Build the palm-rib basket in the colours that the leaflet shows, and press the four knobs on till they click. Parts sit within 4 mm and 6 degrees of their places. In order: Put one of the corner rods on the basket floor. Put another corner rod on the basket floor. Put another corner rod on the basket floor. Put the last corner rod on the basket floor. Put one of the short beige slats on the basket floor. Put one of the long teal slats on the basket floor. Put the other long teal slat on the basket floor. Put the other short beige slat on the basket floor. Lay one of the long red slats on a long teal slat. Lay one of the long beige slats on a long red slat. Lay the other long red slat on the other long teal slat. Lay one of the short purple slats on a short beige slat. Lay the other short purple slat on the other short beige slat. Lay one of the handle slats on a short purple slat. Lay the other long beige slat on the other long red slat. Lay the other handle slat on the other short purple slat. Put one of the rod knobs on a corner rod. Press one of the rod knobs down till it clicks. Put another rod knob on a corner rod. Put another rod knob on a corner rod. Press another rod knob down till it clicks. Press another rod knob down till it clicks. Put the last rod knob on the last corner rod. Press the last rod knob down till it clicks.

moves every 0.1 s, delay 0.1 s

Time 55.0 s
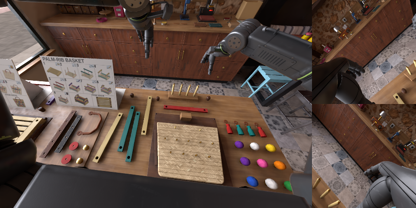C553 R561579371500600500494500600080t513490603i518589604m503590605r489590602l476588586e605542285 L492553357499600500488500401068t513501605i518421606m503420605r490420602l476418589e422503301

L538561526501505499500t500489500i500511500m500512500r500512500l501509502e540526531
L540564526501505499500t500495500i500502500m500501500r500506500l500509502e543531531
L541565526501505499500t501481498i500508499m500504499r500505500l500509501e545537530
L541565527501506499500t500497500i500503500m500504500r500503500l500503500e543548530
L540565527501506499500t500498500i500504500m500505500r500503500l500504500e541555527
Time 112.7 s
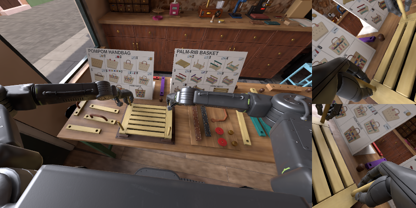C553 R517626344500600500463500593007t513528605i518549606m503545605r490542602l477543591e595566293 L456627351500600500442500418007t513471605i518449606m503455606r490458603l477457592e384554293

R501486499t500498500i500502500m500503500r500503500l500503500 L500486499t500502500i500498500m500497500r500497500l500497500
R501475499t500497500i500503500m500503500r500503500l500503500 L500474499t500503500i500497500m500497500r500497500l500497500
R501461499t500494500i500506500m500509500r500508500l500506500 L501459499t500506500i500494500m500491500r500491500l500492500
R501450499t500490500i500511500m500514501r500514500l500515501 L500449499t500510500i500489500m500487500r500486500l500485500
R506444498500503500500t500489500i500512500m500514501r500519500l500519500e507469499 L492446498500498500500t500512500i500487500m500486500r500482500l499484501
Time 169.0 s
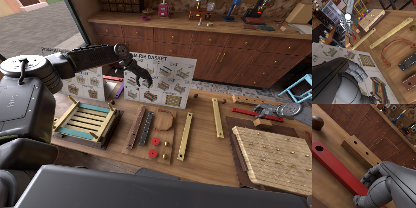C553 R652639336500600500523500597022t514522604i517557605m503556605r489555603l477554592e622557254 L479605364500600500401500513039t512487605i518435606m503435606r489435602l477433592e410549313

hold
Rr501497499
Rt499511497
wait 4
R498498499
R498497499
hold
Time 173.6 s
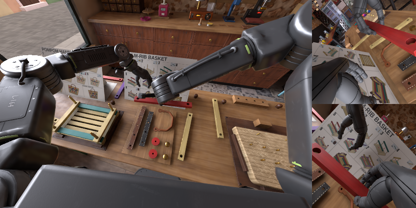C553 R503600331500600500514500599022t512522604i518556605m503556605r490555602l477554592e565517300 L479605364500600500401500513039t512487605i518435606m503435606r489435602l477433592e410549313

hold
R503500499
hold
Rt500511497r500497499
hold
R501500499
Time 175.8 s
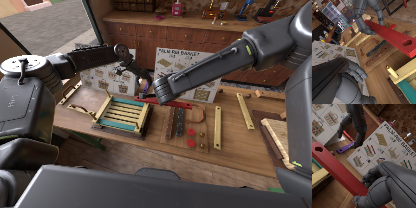C553 R504600331500600500514500599022t513522605i517556605m503556605r489555602l477554592e562517299 L479605364500600500401500513039t512487605i518435606m503435606r489435602l477433592e406549312

B476566500
B477563500
B479559500
B480554500
B482548500
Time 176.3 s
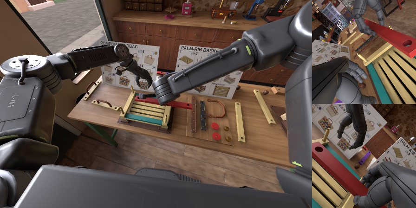C553 R504600331500600500514500599022t513522605i517556605m503556605r489555602l477554592e564517300 L479605364500600500401500513039t512487605i518435606m503435606r489435602l477433592e408549313

B485541500
B488533500
Rt499511497m501497499r500498499 B491525500
B494516500
B497508500
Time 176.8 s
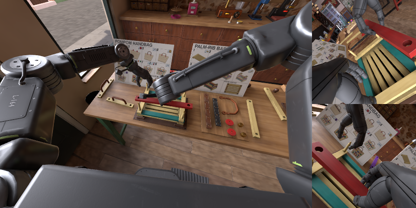C553 R504600331500600500514500599022t513522605i517556605m504556605r489555602l477554592e566517300 L480605364500600500401500513039t512487605i518435606m503435606r489435602l477433592e411549314

hold
hold
hold
hold
R500504498500501501500
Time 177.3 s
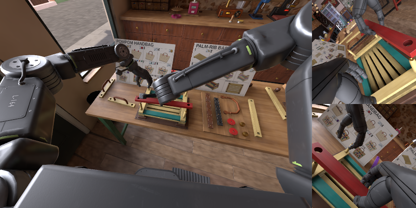C553 R504600331500600500514501599022t513522604i517556605m504556605r489555602l477554592e565517300 L479605364500600500401500513039t512487605i518435606m503435606r489435602l477433592e410549313

R501510498501502502500
R503514498
R503515498501502502500
R502515498
R501514499
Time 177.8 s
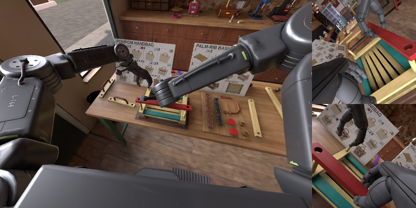C553 R504605331498600500516500599022t513522604i517556605m504556605r489555602l477554592e565521302 L479605364500600500401500513039t512487605i518435606m503435606r489435602l477433592e410549313

R500513499i500494499r500499500
R500512499
R501508499
hold
hold
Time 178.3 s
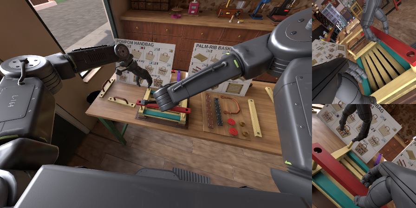C553 R504610331497600500516500599022t513522604i518556605m504556605r489556602l477554592e565524303 L479605364500600500401500513039t512487605i518435606m503435606r489435602l477433592e410549313

hold
R500512499e495508504
R501524499499500500500e492514506
R500534499
R501535499500501500500
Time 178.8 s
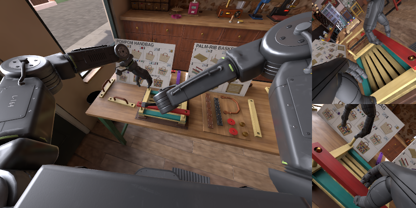C553 R504615331497600500516501599022t513522604i518556605m504556605r489556602l477554592e564526304 L479605364500600500401500513039t512487605i518435606m503435606r489435602l477433592e410549313

R500528499
R501519499
R501509499
hold
hold
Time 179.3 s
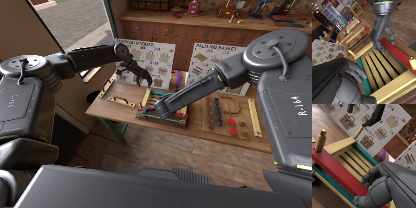C553 R504624331497600500517500599022t513522604i518556605m504556605r489556602l477554592e561534307 L479605364500600500401500513039t512487605i518435606m503435606r489435602l477433592e410549313

R500500499
hold
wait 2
Rt500506499i500497499m500498499 L494492489
R501498498t501500500i500499500m500499500r500499500 L485485478
Rt500499500i500501500m500501500r500501500l500501500 L473473463
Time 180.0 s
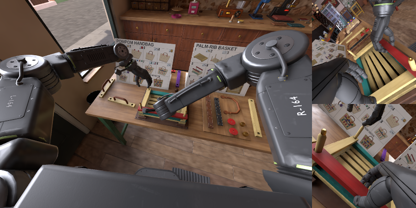C553 R504624331497600500517500599023t513521605i518556605m504556605r489556602l477554592e561534307 L477603362500600500401500513039t512487605i518435606m503435606r489435602l477433592e407548311

R500495498t500499500i500502500m500502500r500502500l500502500 L463464450e450483464
R500488499t499498500i500503500m500503500r500503500l500503500 L457459442e446482455
R501479501t500497500i500503500m500503500r500504500l500504500 L456461441e449487451
R506471509499501500500t500494500i500506500m500507500r500508500l500511500 L464476450e461494458
R513467521498502500500e522487491 L474491463
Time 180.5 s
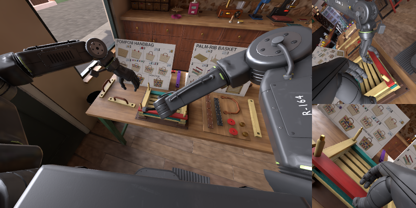C553 R504619332497600500517501599031t513517605i518561605m504560605r489560602l477559592e563530306 L461590342500600502401500513039t512487605i518435606m503435606r489435602l477433592e387542295

R522472539496504500500l500508500e529496492 L486500479
R531481555495505500500e528504494 L494502490
R536490565495506501500m499500500e519508497
R538495569495506501500e511511500
R538497570495506501500
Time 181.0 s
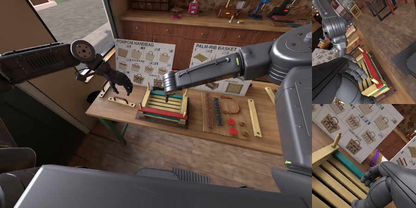C553 R514612350497600494523507597038t513514605i518564605m504565605r489565602l477567592e571530303 L457590336500600500401500513039t512487605i518435606m503435606r489435602l477433592e382543290

R538498569495506500500
R536501565495506500500
R533506559496505500500
R525511544498504500500
R517515528
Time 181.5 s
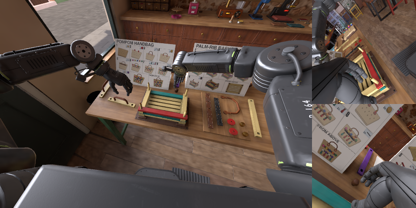C553 R528612377496599485530515594038t513514605i518564605m503565605r489565602l477567592e571538306 L457590336500600500401500513039t512487605i518435606m503435606r489435602l477433592e382543290

R508512513
R503507504501501500500
hold
hold
R501500499
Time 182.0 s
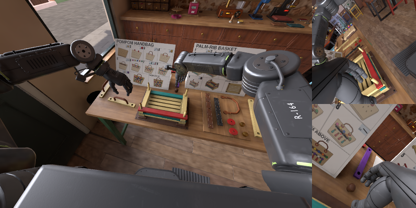C553 R531616382495599485532515593038t513514605i518564605m503565605r489565602l477567592e568544307 L457590336500600500401500513039t512487605i518435606m503435606r489435602l477433592e382543290

hold
hold
hold
L502499498
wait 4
R501498499 L501498499
R501494499e499498500 L501495499e502496502
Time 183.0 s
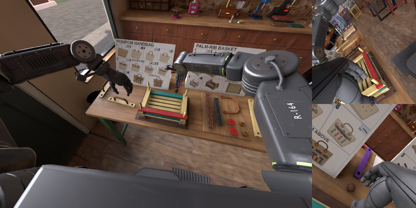C553 R531616382495599486532515593038t513514605i518564605m503565605r489565602l477567592e568544307 L457590336500600500401500513039t512487605i518435606m503435606r489435602l477433592e383543290

R501489499e499492500 L501489499e502490502
R501482498e499485501 L501482499e501484502
R501476498e499478501 L501475499e501477502
R501470498e499474501 L501470498e501472502
R501465498e499470500 L501466498e501469502
